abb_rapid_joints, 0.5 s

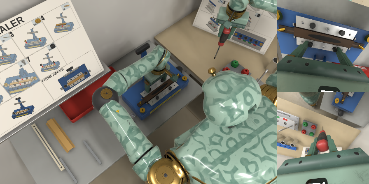R joints 154 61 -116 110 -106 128 -129, 410 -316 285, 0 0 -100, 77 64 0, 29. L joints 108 9 -99 92 -113 98 -122, 466 -19 76, 0 0 -100, -11 99 0, 93. Torso joints 267. Base. Camera 1 392 1096, 41 -27 -87, -55 -83 1
T_ROB_R: MoveAbsJ [153.6,60.7,-115.5,110.2,-105.7,128.5,-128.6], vmax, fine, tool0;
T_ROB_R: g_MoveTo 28.6;
T_ROB_L: MoveAbsJ [107.9,8.7,-99.0,91.6,-112.9,98.3,-121.9], vmax, fine, tool0;
T_ROB_L: g_MoveTo 92.6;
Set_torso [267.2];
Set_base [0.0,0.0,0.0];

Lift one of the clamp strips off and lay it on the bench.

T_ROB_R: g_MoveTo 0.4;
T_ROB_L: MoveAbsJ [108.4,8.6,-98.8,91.4,-112.6,98.7,-122.1], vmax, fine, tool0;
T_ROB_L: g_MoveTo 82.7;
Set_base [0.1,-0.1,0.0];
